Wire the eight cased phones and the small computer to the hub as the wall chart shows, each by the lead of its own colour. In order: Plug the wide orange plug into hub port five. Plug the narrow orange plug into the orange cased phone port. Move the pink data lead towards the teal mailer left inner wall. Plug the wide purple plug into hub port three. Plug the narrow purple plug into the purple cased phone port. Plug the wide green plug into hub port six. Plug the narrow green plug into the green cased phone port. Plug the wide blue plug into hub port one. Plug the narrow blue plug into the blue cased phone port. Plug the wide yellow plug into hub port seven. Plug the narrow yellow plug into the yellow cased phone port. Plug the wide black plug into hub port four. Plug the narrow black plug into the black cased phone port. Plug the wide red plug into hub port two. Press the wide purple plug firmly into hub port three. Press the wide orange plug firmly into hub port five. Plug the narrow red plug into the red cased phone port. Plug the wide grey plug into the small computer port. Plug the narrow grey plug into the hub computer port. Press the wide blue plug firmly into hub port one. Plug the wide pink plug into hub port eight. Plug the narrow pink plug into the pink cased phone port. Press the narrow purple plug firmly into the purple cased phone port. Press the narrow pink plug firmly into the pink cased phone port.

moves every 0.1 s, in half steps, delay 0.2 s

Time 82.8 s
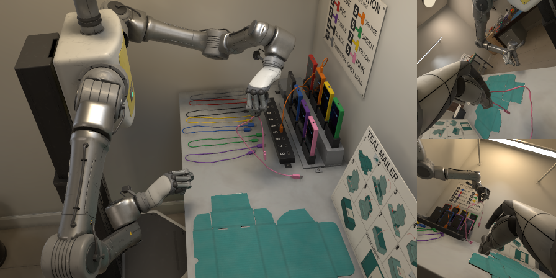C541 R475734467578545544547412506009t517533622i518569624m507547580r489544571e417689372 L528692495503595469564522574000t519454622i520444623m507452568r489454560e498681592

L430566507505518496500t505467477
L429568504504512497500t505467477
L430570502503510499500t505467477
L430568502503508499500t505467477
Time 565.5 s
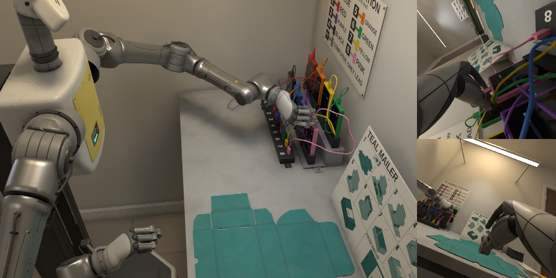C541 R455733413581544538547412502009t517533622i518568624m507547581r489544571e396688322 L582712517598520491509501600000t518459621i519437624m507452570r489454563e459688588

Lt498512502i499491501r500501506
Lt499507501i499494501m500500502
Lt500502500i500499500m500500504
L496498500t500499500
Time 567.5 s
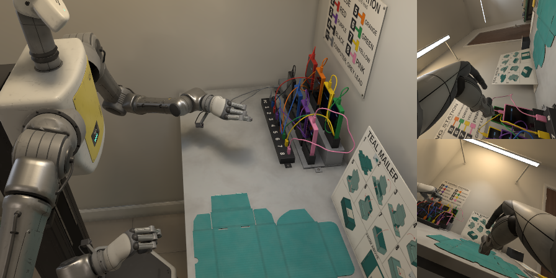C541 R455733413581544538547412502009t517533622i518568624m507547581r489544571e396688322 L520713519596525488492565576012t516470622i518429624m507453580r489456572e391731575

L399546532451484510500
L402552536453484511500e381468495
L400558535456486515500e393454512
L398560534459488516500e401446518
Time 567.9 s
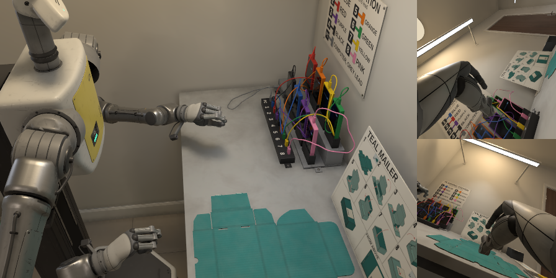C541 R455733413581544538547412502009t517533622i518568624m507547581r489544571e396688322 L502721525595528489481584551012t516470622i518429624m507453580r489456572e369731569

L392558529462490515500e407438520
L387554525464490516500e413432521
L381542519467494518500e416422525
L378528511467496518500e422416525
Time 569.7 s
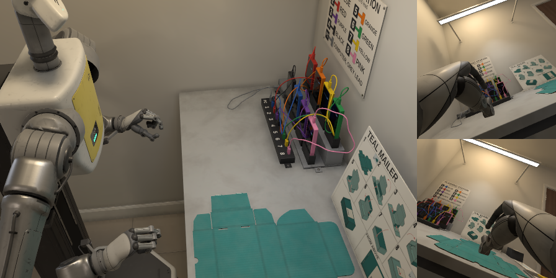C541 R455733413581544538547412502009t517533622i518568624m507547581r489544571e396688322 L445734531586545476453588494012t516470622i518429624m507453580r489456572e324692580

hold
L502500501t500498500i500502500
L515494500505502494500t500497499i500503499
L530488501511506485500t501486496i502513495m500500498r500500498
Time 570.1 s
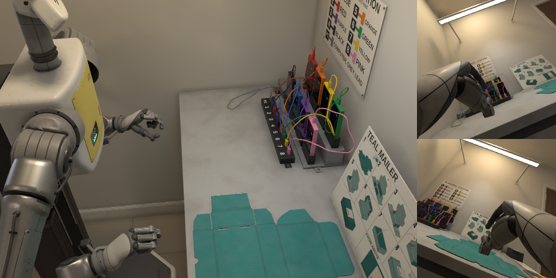C541 R455733413581544538547412502009t517533622i518568624m507547581r489544571e396688322 L446734531586545476453588494012t516470622i518429624m507453580r489456572e324692580

L553480500522510477500t500498500i500502500m500499500r500500499e552532531
L571472500527514471500t500491498i501508497m500500499r500500499
L584464500532514469500t499505502i499495503m499500501r500500501
L589458498535514468500
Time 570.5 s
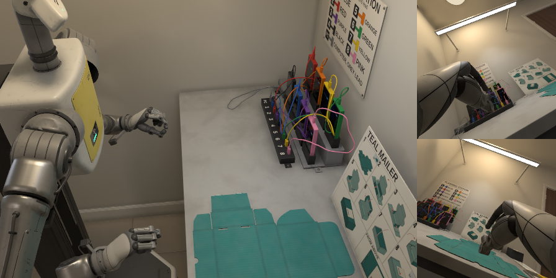C541 R455733413581544538547412502009t517533622i518568624m507547581r489544571e396688322 L454731531590536476464593507002t518462621i519436622m507453579r489456570e330696583

L591456494536514470500i499495502
L594454493539514474500
L596454494540510477500e595522533
L599456496541506479500e595520529
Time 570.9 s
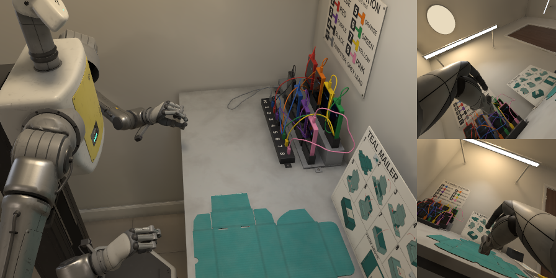C541 R455733413581544538547412502009t517533622i518568624m507547581r489544571e396688322 L476720530594521474490592537007t517466622i518433624m506453580r489456571e353706593

L601460496543502485500
L605466498543500487500
L607470502543496489500
L608474504542492491500
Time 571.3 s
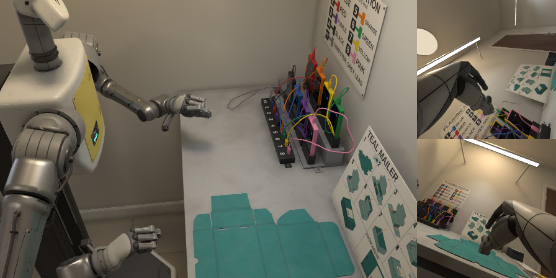C541 R455733413581544538547412502009t517533622i518568624m507547581r489544571e396688322 L498712529596516477503577564007t517466622i518433624m506453580r489456571e373711597

L609478507542488495500
L609482507541484497500
L611486508538482498500
L613488509538480500500
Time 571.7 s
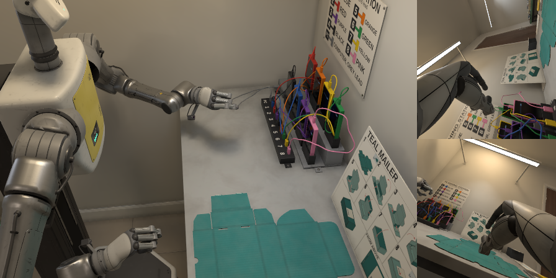C541 R455733413581544538547412502009t517533622i518568624m507547581r489544571e396688322 L522707531598516489501554584007t517466622i518433624m506453580r489456571e394717594

L612490510536478504500
L610494510535476505500e600528436
L609498511532474506500
L606502514531472510500
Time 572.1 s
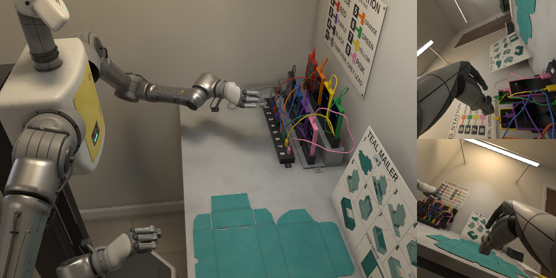C541 R455733413581544538547412502009t517533622i518568624m507547581r489544571e396688322 L546705534598517508487530594007t517466622i518433624m506453580r489456571e415723584

L594504515530472512500
L579506515525474512500
L559508515519480511500
L541506512514484509500
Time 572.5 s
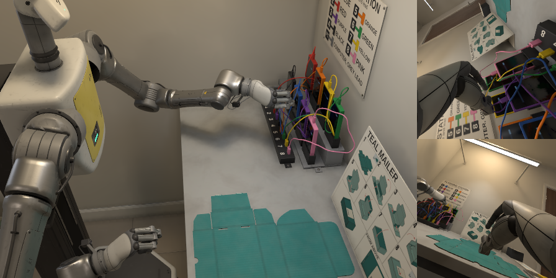C541 R455733413581544538547412502009t517533622i518568624m507547581r489544571e396688322 L565706537594519528470510595007t517466622i518433624m506453580r489456571e431724574

L519504507508490506500
hold
L497502501500500500500
hold
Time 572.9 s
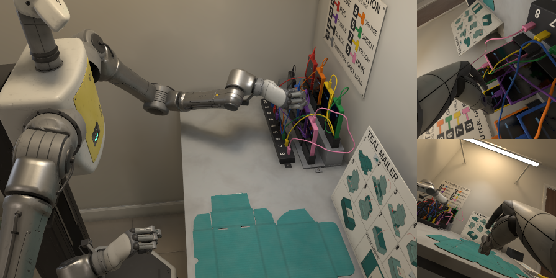C541 R455733413581544538547412502009t517533622i518568624m507547581r489544571e396688322 L573707540590521539461500592007t517466622i518433624m506453580r489456571e440723567

hold
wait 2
L495498502
hold
hold
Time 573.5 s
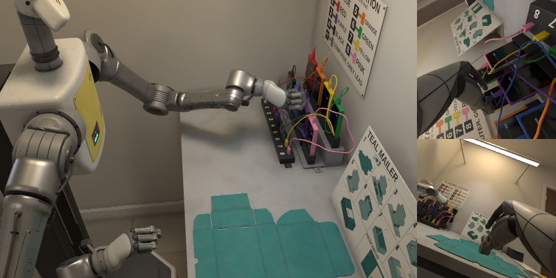C541 R455733413581544538547412502009t517533622i518568624m507547581r489544571e396688322 L573707540590521538461500592007t517466622i518433624m506453580r489456571e440723566

hold
L509498509
L520500514
L522500515
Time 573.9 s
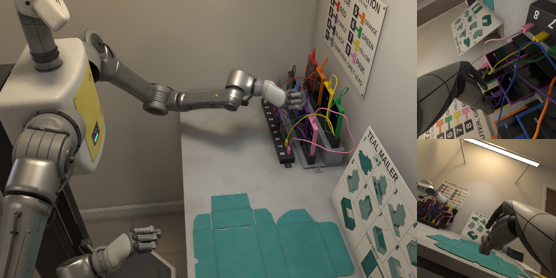C541 R455733413581544538547412502009t517533622i518568624m507547581r489544571e396688322 L573707540590521538461500592007t517466622i518433624m506453580r489456571e441723567

L517502510
L510500507
L505500504
L501498503
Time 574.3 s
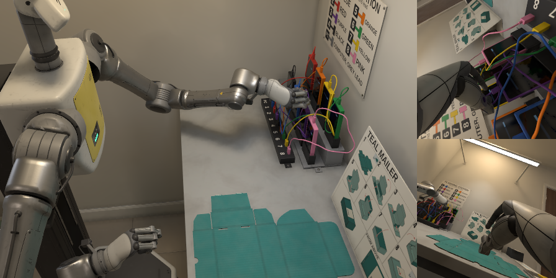C541 R455733413581544538547412502009t517533622i518568624m507547581r489544571e396688322 L577707542590521538461500592007t517466622i518433624m506453580r489456571e443721567

hold
hold
Lt500496500i500503500
Lt501495500i501505500
Lt501495500
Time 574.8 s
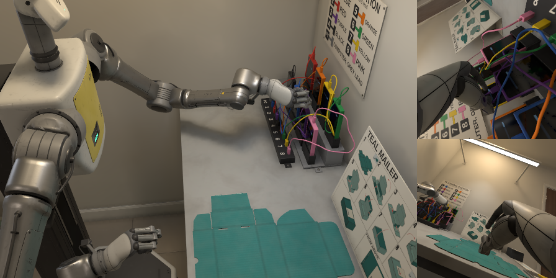C541 R455733413581544538547412502009t517533622i518568624m507547581r489544571e396688322 L578708543590521538461500592006t517466622i518433624m506453580r489456571e444720568

Lt501496500i501505500
Lt501491497i501508496m500499499r500500499
Lt500499500i499501500m500499501r500500501
Lt500495498i500504498m501500500r500500499
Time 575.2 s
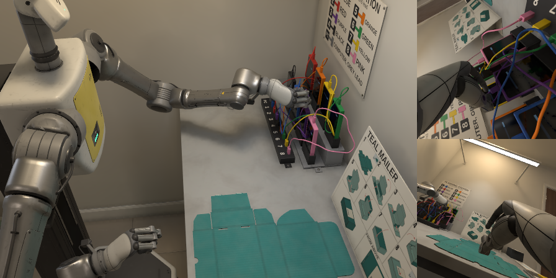C541 R455733413581544538547412502009t517533622i518568624m507547581r489544571e396688322 L578708543590521538461500592000t518459622i520439623m506453579r489456571e444720568

Lt500500501i500499501m500500501r500500501
L498502499t500496499i500503499m500500499r500500498
L498504499t500496499i500503499m500500497r500500497
L498506499
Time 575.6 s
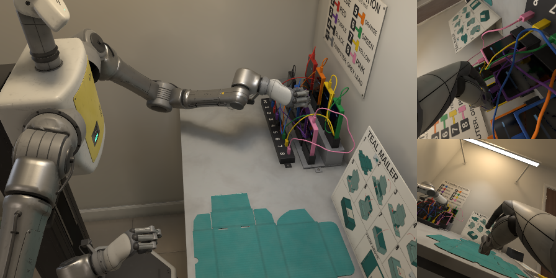C541 R455733413581544538547412502009t517533622i518568624m507547581r489544571e396688322 L578708543590521538461500592000t518458622i519440623m507453580r489456571e444720568

L499508502t500498500i500501500m500500497r500500497
L499510502m500500497r500500497
L499512502t500498499m500500497r500499498
L499514502i500502500
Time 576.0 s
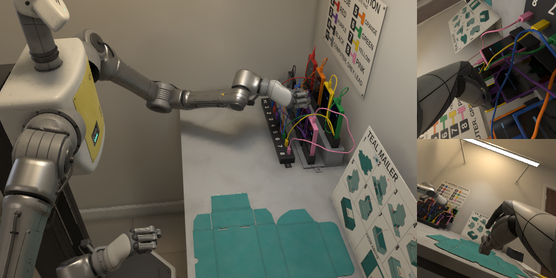C541 R455733413581544538547412502009t517533622i518568624m507547581r489544571e396688322 L578708542590520538461500592000t518457622i519441623m507453575r489456567e444721567

L501516503i500501500
Lm500500501
Lr500500501
Lt500498500i500500501m500500502
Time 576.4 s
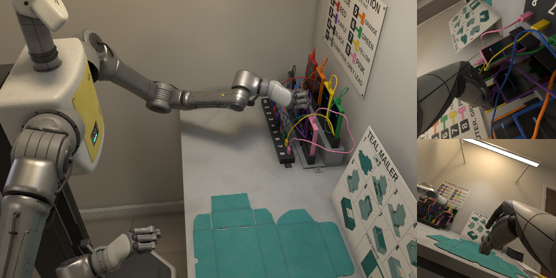C541 R455733413581544538547412502009t517533622i518568624m507547581r489544571e396688322 L578709542590520538461500592000t518458622i519442623m507453574r489456566e444721567

Lm500500502r500501502
Li500499500
L498510504t500499500m500500502r500500502
L496498505t499503500i499496500m500500502r500500502e500502496
L496494503t499507500i499493501m500500502r500500503e501502498
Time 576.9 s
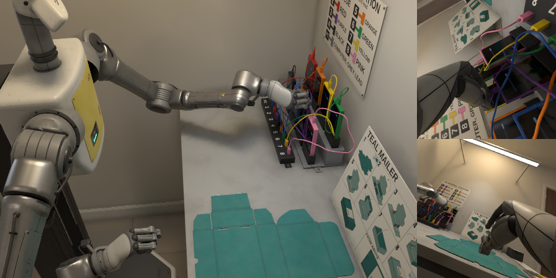C541 R455733413581544538547412502009t517533622i518568624m507547581r489544571e396688322 L578709542590520538461500592000t518458623i519441623m507453576r489456568e444721567

Lt499508500i499492501m499500502e503500499
Lm499500502
L495494502m500500502r500500501
L489494499
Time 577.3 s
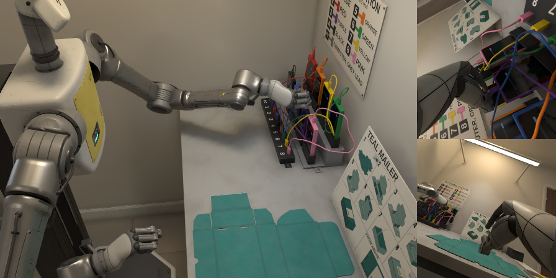C541 R455733413581544538547412502009t517533622i518568624m507547581r489544571e396688322 L578708542590521538461500592004t517464622i518434624m507453579r489456571e444721567

L481494493
L471492482
L466490469
L471492449
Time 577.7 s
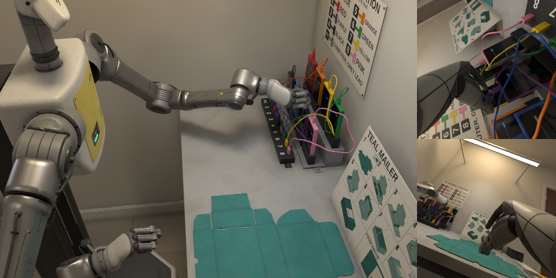C541 R455733413581544538547412502009t517533622i518568624m507547581r489544571e396688322 L576707542590521538461500592007t517466622i518432624m507453580r489456571e443722567

L479494431
L493496421
L506498421
L515500430e523508431
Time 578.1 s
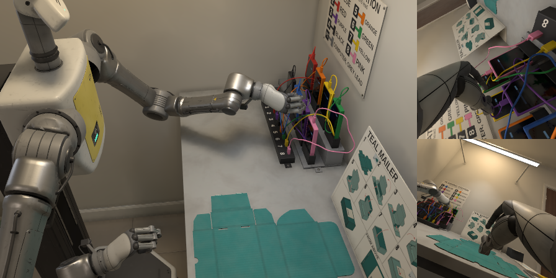C541 R455733413581544538547412502009t517533622i518568624m507547581r489544571e396688322 L571706531590521538461500592007t517466622i518432624m507453580r489456571e441726560

L519500449
L516498470
hold
hold
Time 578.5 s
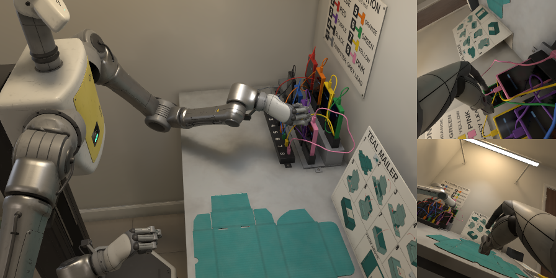C541 R455733413581544538547412502009t517533622i518568624m507547581r489544571e396688322 L574706517590521538461500592007t517466622i518432624m507453580r489456571e445728547

hold
hold
L510502507
L521506512
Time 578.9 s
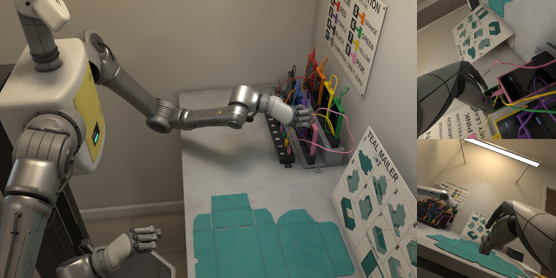C541 R455733413581544538547412502009t517533622i518568624m507547581r489544571e396688322 L575706515590521538461500592007t517466622i518432624m507453580r489456571e446727546

L523506513
L515504509
L509502509
L506498505
